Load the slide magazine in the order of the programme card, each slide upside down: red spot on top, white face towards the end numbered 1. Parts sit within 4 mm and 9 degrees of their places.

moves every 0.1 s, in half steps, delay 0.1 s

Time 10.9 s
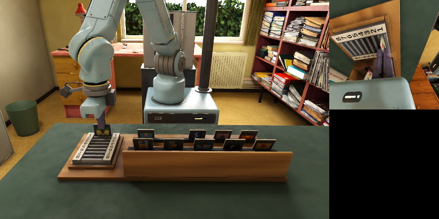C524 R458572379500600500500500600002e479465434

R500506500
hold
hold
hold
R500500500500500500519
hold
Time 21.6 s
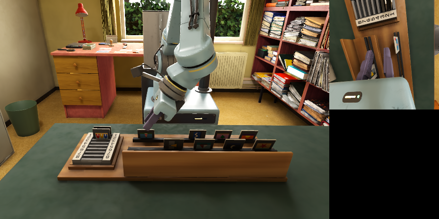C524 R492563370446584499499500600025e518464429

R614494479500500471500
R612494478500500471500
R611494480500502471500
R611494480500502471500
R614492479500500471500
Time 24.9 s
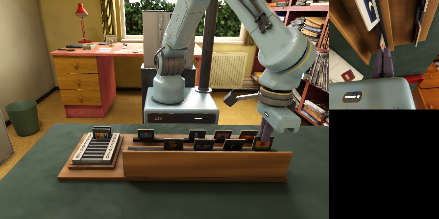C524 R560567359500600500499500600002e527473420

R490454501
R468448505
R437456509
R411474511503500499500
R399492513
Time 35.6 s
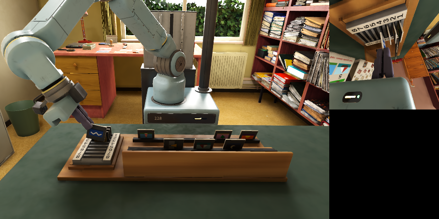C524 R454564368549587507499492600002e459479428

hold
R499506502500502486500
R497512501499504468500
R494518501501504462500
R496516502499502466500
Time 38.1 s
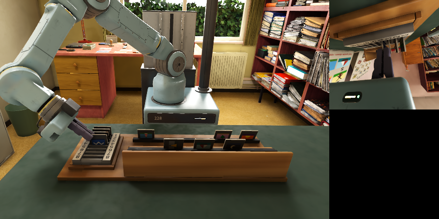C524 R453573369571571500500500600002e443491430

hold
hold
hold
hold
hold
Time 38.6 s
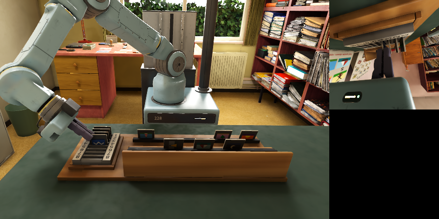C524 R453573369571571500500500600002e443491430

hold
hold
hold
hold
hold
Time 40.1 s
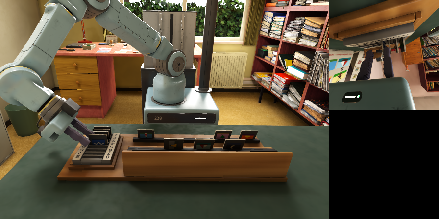C524 R453573369571571500500500600025e443491430

hold
R499498502
R499492502
R500484500
R511474498499500504500
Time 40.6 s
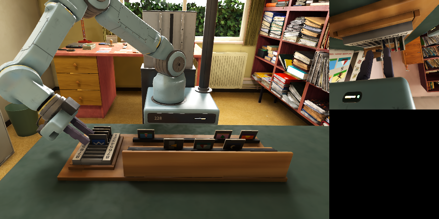C524 R453572369571571500500500600025e444490430

R527466496499500509500
R555466493500500514500
R581476489502500523500
R601484485501498532500
R604490484500498533500
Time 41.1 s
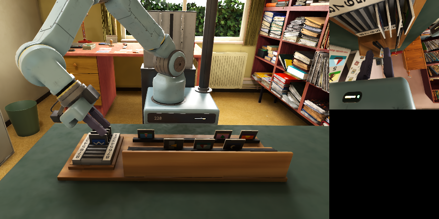C524 R471564366557582501500500600025e460476431

R603494486500500536500
R604494484500500536500
R604494484500500536500
R603496486499500538500
R603496486500500536500
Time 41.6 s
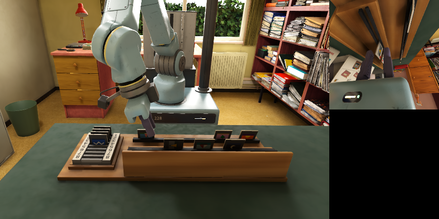C524 R496563363530595500500500600025e481468429

R604496484501500534500
R596502484499500531500
R584508488499500523500
R558516492501500517500
R532524495501500510500
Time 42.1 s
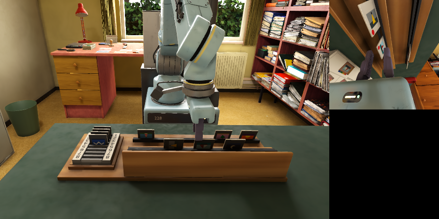C524 R521563359504600500500500600025e505466425

R513520499499500504500
R503512499
hold
hold
hold
R500500500500500500475
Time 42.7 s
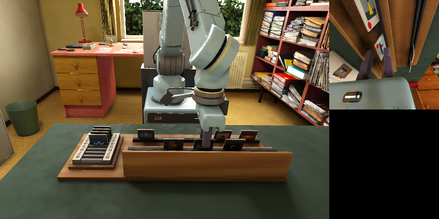C524 R524567359500600500500500600025e510468423

hold
hold
hold
hold
hold
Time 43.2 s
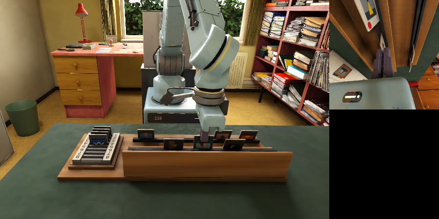C524 R524567359500600500500500600002e510468423

R500498500
R500490500
R500480500
R494464501
R484454502
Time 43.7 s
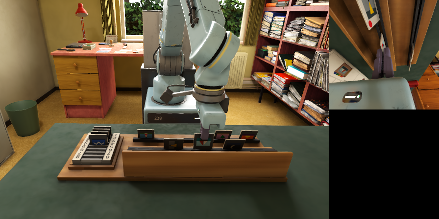C524 R524564359500600500500500600002e509466425

R456456505503500499500
R427468505
R409488507503500499500
R402506510504500501500e466500504
R401518509504500501500e466506497
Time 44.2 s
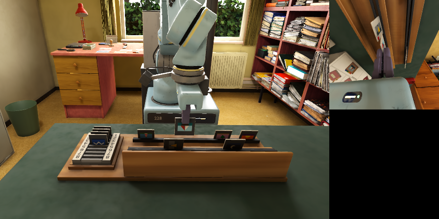C524 R510556360500600501500499600002e503464429

R404520509504500501500
R401522509
R402522507503500499500
R404522509503500499500
R408520509503500499500
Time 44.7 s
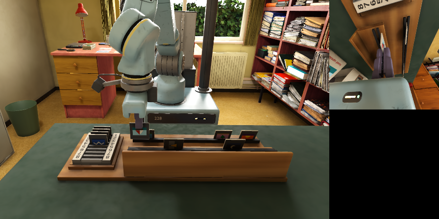C524 R483561362500600505500495600002e492466427

R418516508
R433514507502500501500
R452510504
R467508502
R482504502
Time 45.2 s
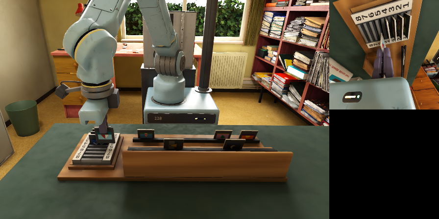C524 R462566364500600507500493600002e482470425

R493502500
hold
hold
hold
R490504501501500498500
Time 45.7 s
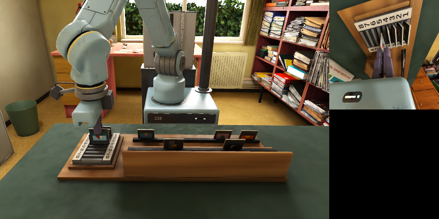C524 R460566364500600507500493600002e481470425

R481510500
R484516499501502498500
R496518499
R500518500
R502516501
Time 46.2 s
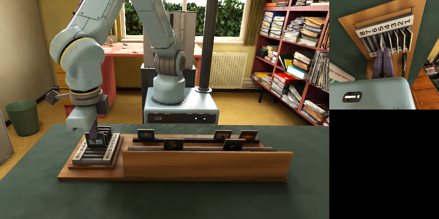C524 R457570364501600508500492600002e479472424

R502514501494500501500
R501512503490500501500
R499508504488500500500
R501506503491500499500
R501504503
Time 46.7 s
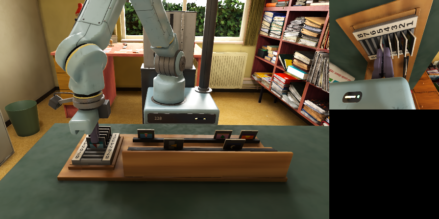C524 R457573365501600501500499600002e478472424

R500502500
hold
hold
hold
hold
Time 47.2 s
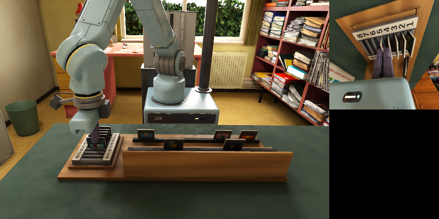C524 R457573365501600500500500600002e478472425

hold
R500502500500500500519
hold
hold
hold
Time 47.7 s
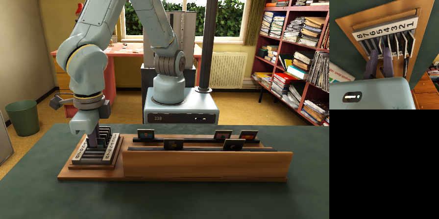C524 R457573365501600500500500600025e478472425

hold
R500498500
R500496500
R500490500
R503484502
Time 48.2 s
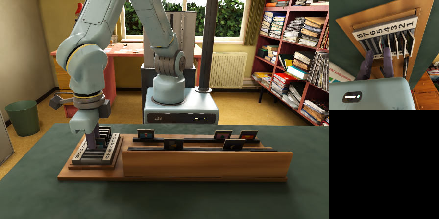C524 R457573365501600500500500600025e478472425

R516476508
R532472516
R555480529
R575494539
R587502545499498502500
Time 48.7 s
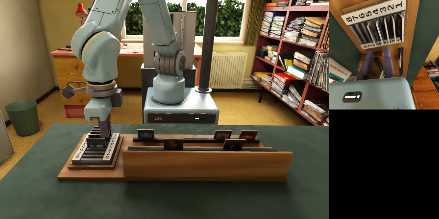C524 R469567371501600500500500600025e485465432

R587508545
R576514540502500501500
R561520531
R538524518
R518526509
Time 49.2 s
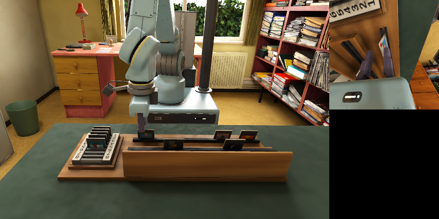C524 R487572380500600500499500600025e493461435

R505520503
hold
R500502500
hold
hold
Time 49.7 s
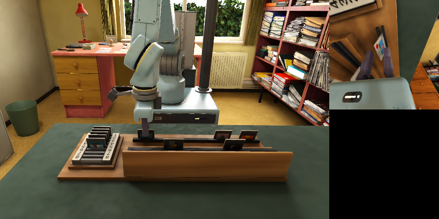C524 R488574381500600500500500600025e493462434

hold
R500500500500500500475
hold
hold
hold
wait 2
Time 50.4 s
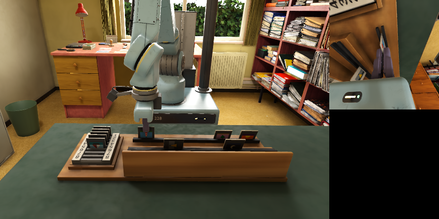C524 R488574381500600500500500600002e493462434

hold
hold
R500496500
R500488500
R498476499
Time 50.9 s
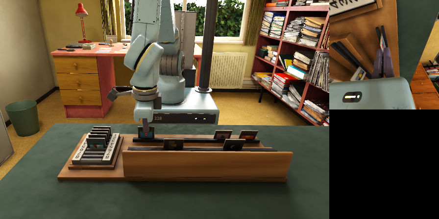C524 R488574381500600500500500600002e493462434

R495462497
R481452485
R461450472503500499500
R444454458506500499500
R434464452507500500500e480518475
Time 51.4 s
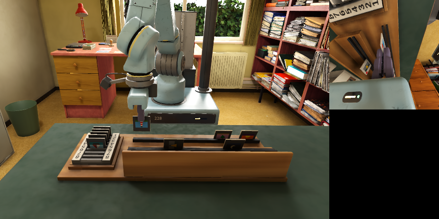C524 R483564378500600501500499600002e492460438

R427474447e475524465
R425484446504500501500
R431502452504500501500
R448524463
R466532475503498499500
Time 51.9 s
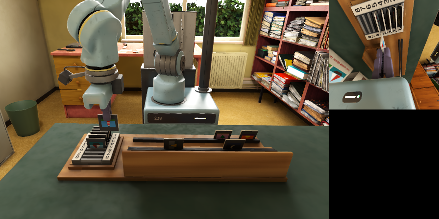C524 R465558364500600506500494600002e485467429

R482532488
R496524495
R500514500
hold
hold
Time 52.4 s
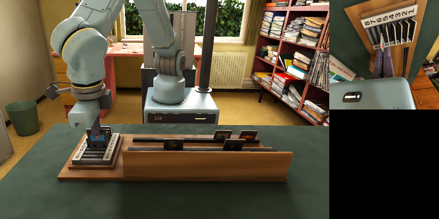C524 R460565361500600508499492600002e481472423

hold
hold
R490510501500502500500
R483520501
R486524500
R496520499
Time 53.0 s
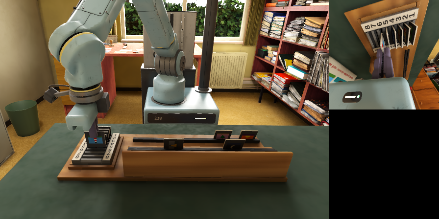C524 R458567361501600508500492600002e480473422

R500518500
R500516500
R501514503496500499500
R501512503490500501500
R499508504488500500500
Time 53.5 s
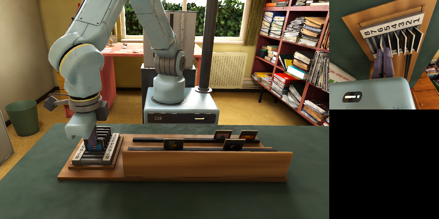C524 R457572361501600505500495600002e478474422

R501506503491500499500
hold
hold
hold
hold
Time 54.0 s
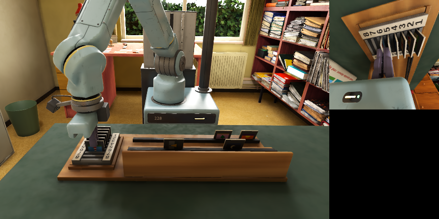C524 R457573361501600500500500600002e478473423

hold
R500500500500500500519
hold
hold
hold
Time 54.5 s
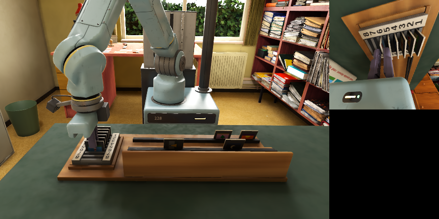C524 R457573361501600500500500600014e478473423

hold
R499500502
R499498502
R500490500
R504482501
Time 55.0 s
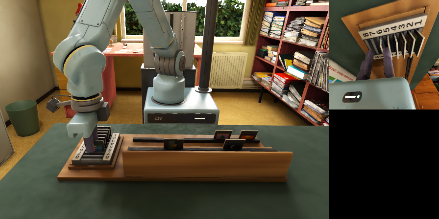C524 R457573361501600500500500600025e478473423

R519476503
R541472507
R569480512
R590488516
R598496519
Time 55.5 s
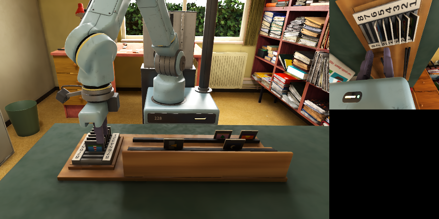C524 R466567363501600500500500600025e483469427

R599500520
R604502520
R605502519
R603502517501500503500
R602502519
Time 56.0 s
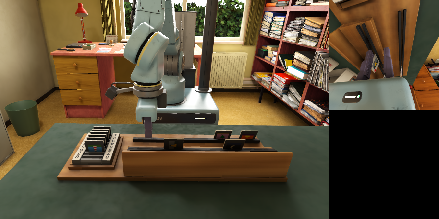C524 R494567368501600500500500600025e496463430

R605502519
R602502519
R604502520
R602502519e553498506
R603502517
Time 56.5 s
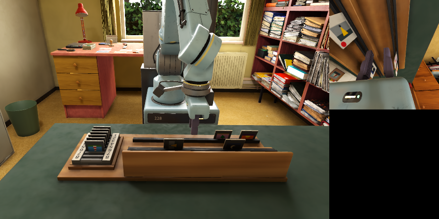C524 R522568374500600500500500600025e509462432

R603502517
R601504518
R598508519
R587514516
R569516512
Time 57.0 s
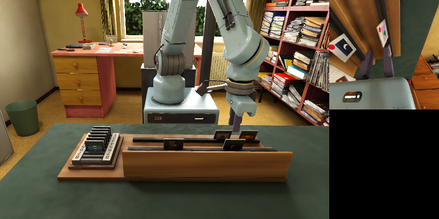C524 R550569379500600500500500600025e523463433

R541522507
R517524504
R504516501500500500500
R500508500
hold
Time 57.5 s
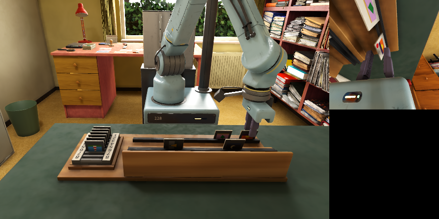C524 R560574381500600500500500600025e529466430

hold
R500500500
hold
hold
R500500500500500500475
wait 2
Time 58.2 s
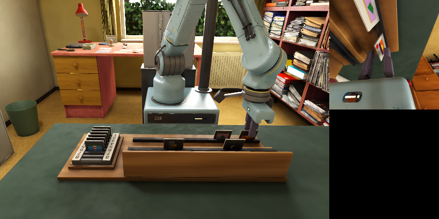C524 R560575381500600500500500600012e529466430

hold
hold
hold
R500494500
R500486500
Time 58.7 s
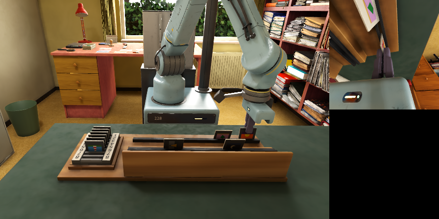C524 R560574381500600500500500600002e529466430

R498468499
R494450498
R476436494
R447434487502500501500
R421448482
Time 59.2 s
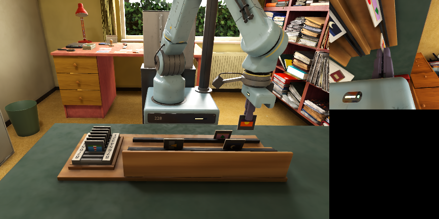C524 R557562380500600500500500600002e525462435

R404468478503500499500
R394486476
R392496475503500499500
R392502475
R395504474503500499500
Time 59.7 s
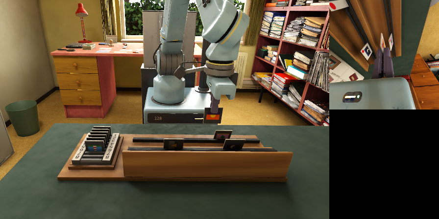C524 R529556374500600502500498600002e513459438

R394502476
R392502475502500501500
R392502475502500501500
R395502474503500499500
R394502476503500499500e463518476
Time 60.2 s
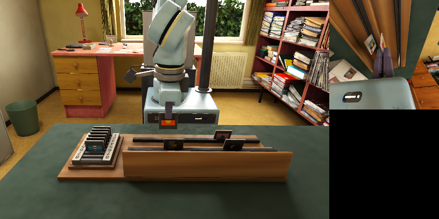C524 R500557367500600505500495600002e502461433

R392502475
R395504474502500501500
R394508476502500501500
R403516477
R419524481
